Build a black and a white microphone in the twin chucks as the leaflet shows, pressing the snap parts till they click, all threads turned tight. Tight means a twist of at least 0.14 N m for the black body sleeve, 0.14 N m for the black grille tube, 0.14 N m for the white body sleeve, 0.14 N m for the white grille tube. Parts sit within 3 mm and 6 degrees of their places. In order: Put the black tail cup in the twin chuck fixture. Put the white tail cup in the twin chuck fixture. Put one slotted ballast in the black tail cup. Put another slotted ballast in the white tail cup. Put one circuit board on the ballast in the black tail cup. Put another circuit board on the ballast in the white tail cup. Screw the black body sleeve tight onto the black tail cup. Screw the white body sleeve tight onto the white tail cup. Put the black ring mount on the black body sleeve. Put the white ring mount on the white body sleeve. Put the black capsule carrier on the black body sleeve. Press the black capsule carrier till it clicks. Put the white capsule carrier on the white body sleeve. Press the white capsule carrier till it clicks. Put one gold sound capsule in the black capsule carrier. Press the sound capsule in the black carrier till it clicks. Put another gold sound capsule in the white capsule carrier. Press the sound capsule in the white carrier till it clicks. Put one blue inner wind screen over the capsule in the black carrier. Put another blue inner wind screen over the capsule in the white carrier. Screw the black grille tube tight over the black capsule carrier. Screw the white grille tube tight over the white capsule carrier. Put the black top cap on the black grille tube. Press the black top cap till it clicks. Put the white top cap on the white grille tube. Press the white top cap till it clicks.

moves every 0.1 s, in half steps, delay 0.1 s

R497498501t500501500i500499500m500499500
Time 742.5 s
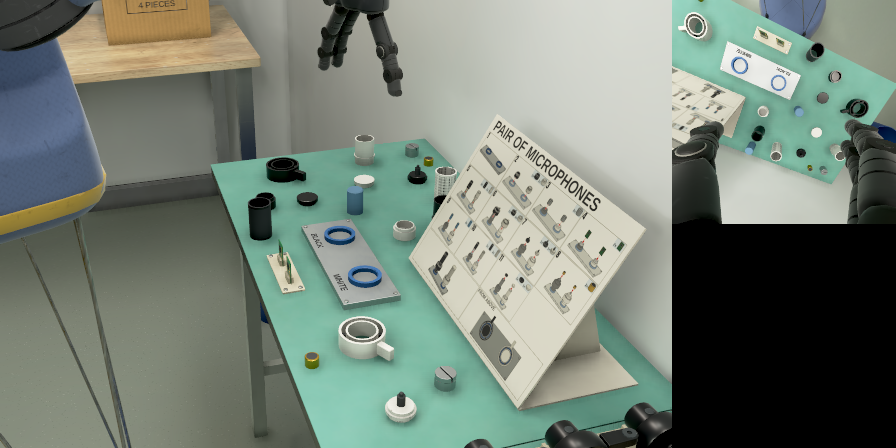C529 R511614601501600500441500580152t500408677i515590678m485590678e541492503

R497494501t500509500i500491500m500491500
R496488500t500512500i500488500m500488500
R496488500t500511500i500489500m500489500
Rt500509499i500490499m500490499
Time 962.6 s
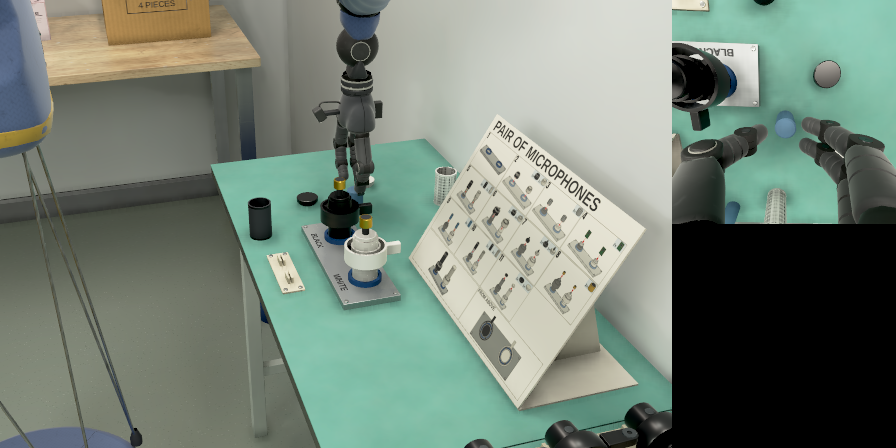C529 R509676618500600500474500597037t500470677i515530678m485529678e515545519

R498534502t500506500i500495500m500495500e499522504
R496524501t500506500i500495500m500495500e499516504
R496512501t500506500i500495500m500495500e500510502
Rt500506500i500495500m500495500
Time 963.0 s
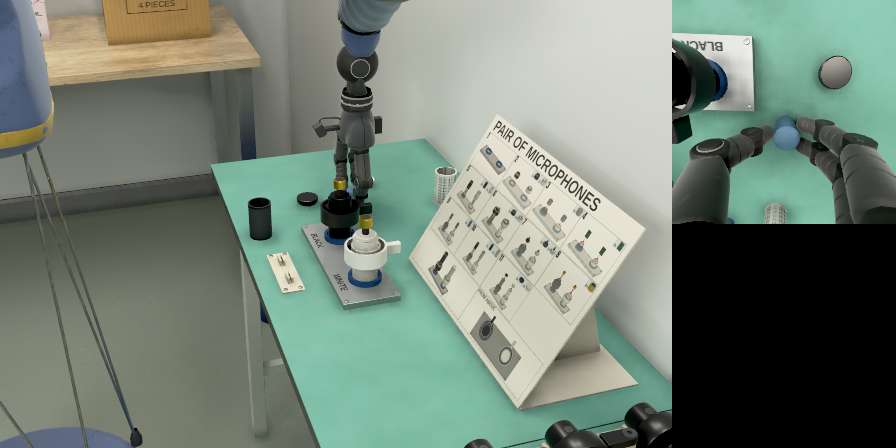C529 R509682618500600500475500597025t500476677i515524678m485524678e515548521

Rt500502500i500499500m500499500
Rt500504498i500498499m500497499
Ri500497499
Rt500506498i500495499m500495499
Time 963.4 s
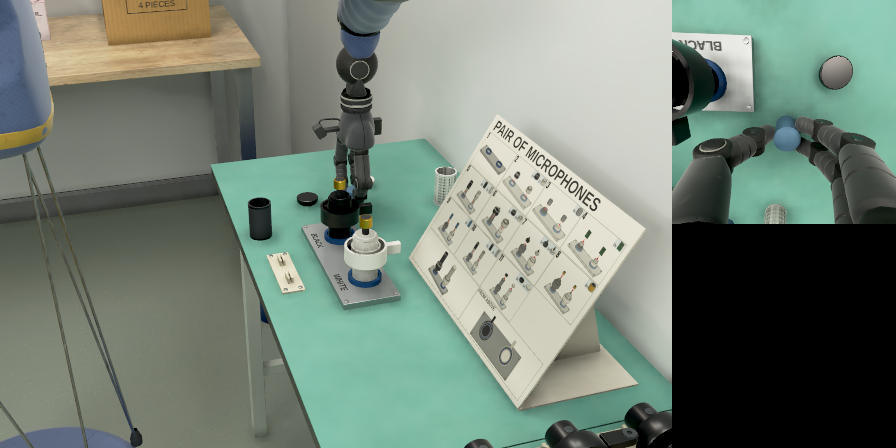C529 R509682618500600500474500597024t500477677i515524678m485524678e515548521

R498486500
R498470498i500496499m500495499
R496454489
R492442478
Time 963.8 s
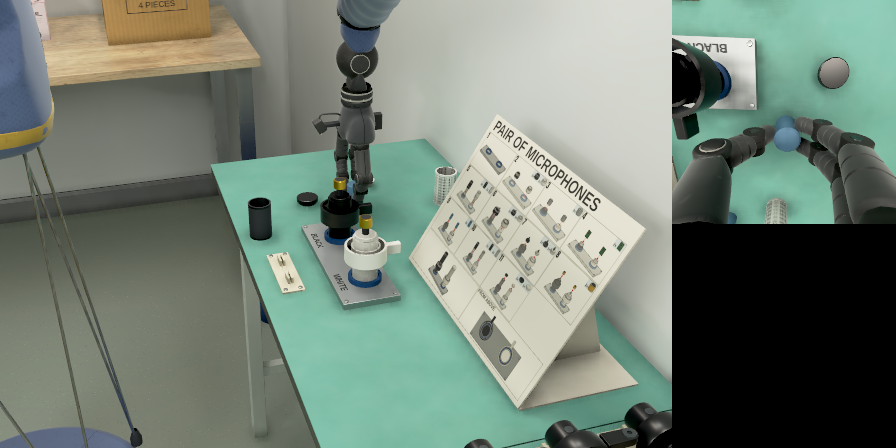C529 R509677616500600500475500597023t500478677i515523678m485524679e515545518

R490426466e500454455
R487414457e495446446
R483408446e493444438
R481408436e489446425
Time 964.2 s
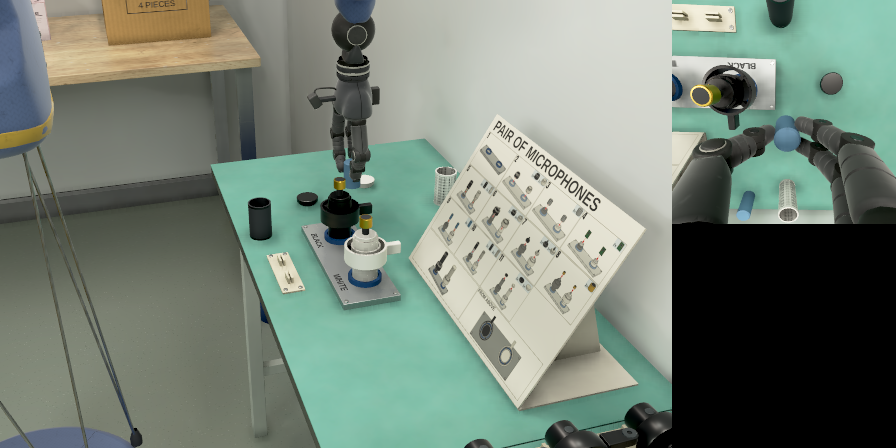C529 R506660607501600501474500597023t500478677i515523678m485524679e514534506

R481410434
R480430431e484460428
R481452438e482446442
R484476444e483450450
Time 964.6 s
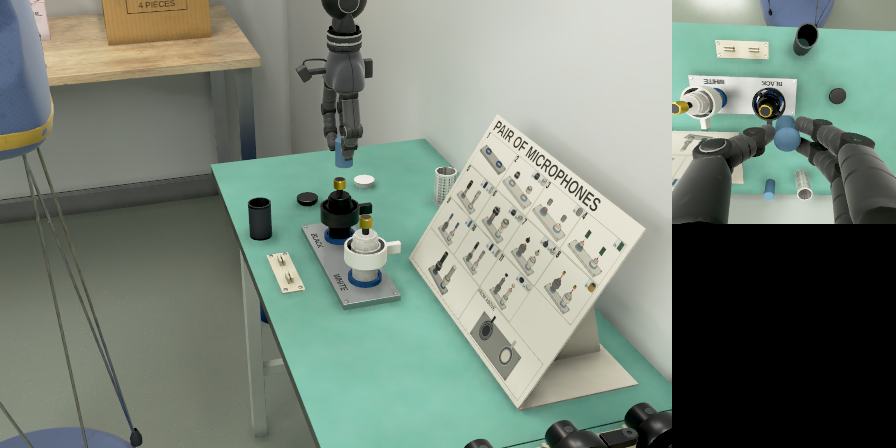C529 R503644592501600501474499597023t500478677i515523678m485524679e511522491

R488498463
R493512481
R495512493
R496504497
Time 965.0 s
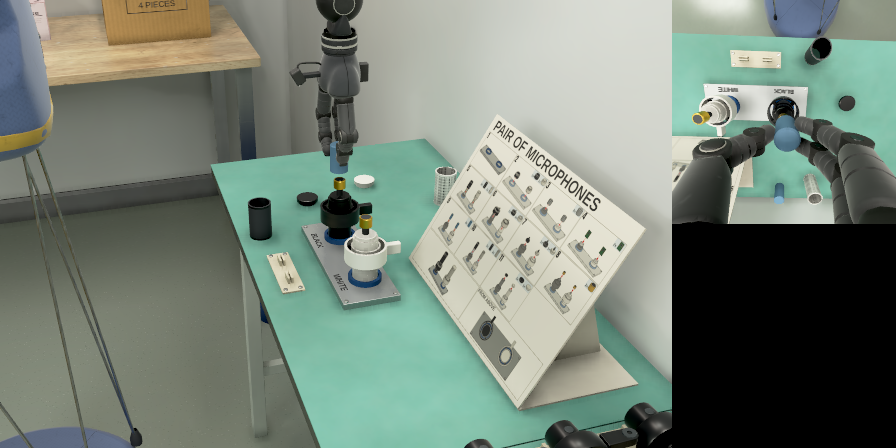C529 R501646586500600500475500597023t500478677i515523678m485524679e509520486

hold
hold
R498504500502500498500
R500512498504500499500t500504499i500497499
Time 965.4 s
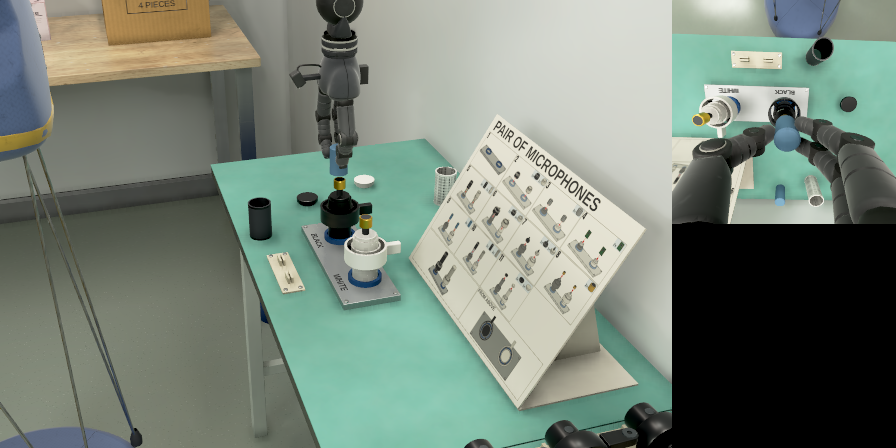C529 R501646586501600501475499597023t500478677i515523678m485524679e509521486

R498516498504500499500m500496499
R498516500
R496520501t500504499
R495522503
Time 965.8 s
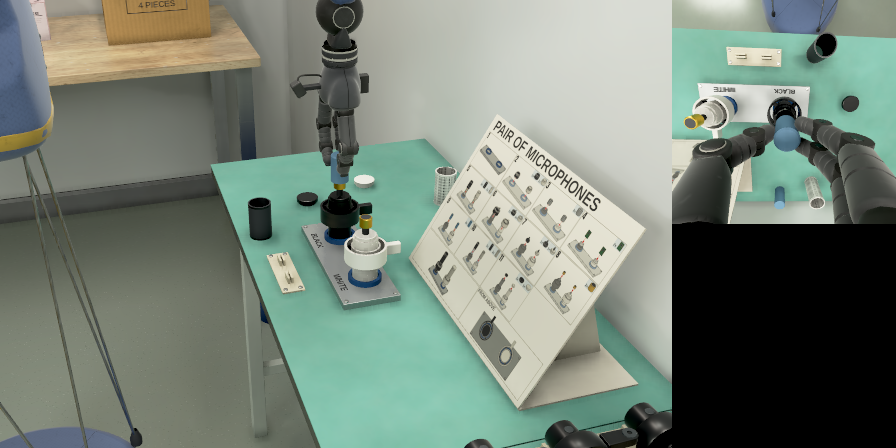C529 R502651586501600503475498597023t500477677i515523678m485523679e509524484

R498524502i500498499
R498522502
R498518502e502510500
R498510502
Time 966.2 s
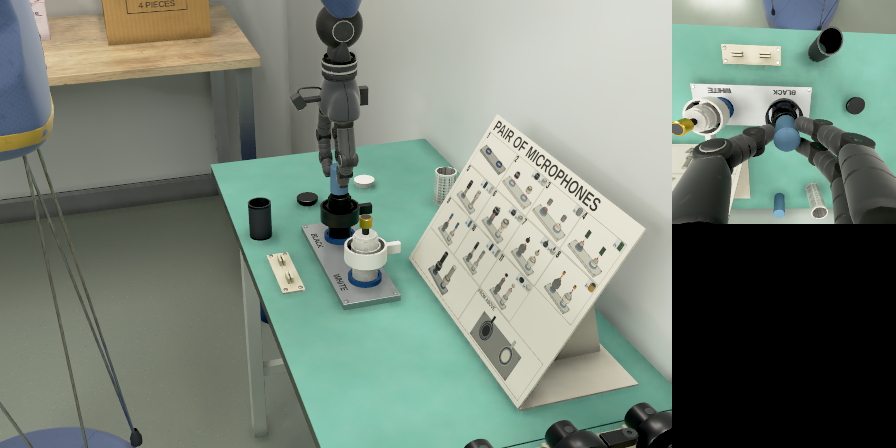C529 R501656586501600503475498597023t500477677i515523678m485523679e510527485

R498502502
Rt500503499
hold
hold
